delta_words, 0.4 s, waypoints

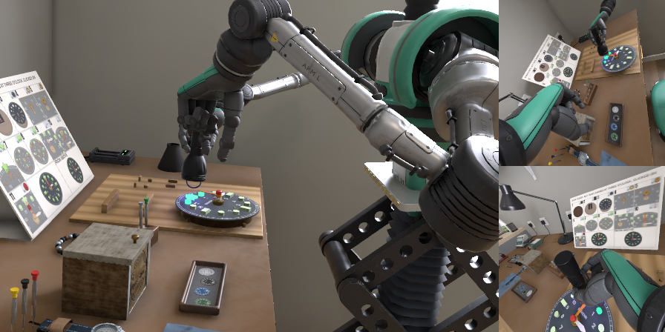R -92 277 1152, 9 57 -82, -99 -1 -12, 16, tips 15 24 124, 17 64 125, 6 45 63, -10 43 56, -22 41 51. L -36 184 780, 1 100 0, 59 0 -81, 17, tips 15 -24 124, 15 -69 126, 7 -43 74, -10 -40 66, -21 -39 60. Base. Camera 1206, 2 26 97, 100 -10 0

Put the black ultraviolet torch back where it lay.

R up 1 tipaway 0 close 15t502522494i503478492m500500500r500500500l500500500 L right 0 open 1i500500500m500500500r500500499l500500500 B500500500
